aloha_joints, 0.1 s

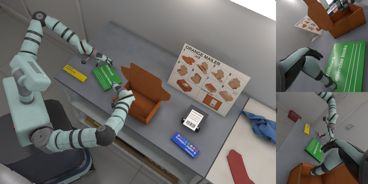R joints 120 57 -113 95 -19 42 89, 527 -40 941, -1 24 -97, -1 97 24, 65, tips 13 0 105, 18 78 105, 4 78 105. L joints 112 81 -108 119 71 -37 65, 545 197 896, 8 -6 -99, -89 45 -10, 80, tips 13 12 103, 18 -79 106, 3 -82 105. Torso joints 165. Base. Camera 308 -770 2300, 22 43 -87, 90 -43 1
[1.949, 1.409, -1.877, 2.077, 1.238, -0.645, 1.132, 0.99, 0.013, 0.012, 0.103, 0.018, -0.079, 0.106, 0.003, -0.082, 0.105, 2.103, 1.003, -1.972, 1.651, -0.335, 0.740, 1.554, 0.81, 0.013, 0.000, 0.105, 0.018, 0.078, 0.105, 0.004, 0.078, 0.105, 0.165, 0.000, 0.000, 0.000]

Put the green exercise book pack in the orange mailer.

[1.954, 1.441, -1.928, 2.021, 1.420, -0.461, 0.714, 0.84, 0.013, 0.000, 0.105, 0.018, -0.078, 0.106, 0.003, -0.079, 0.105, 2.086, 0.877, -1.958, 1.580, -0.325, 0.693, 1.586, 0.81, 0.013, 0.000, 0.105, 0.018, 0.078, 0.105, 0.004, 0.078, 0.105, 0.165, 0.000, 0.000, 0.000]
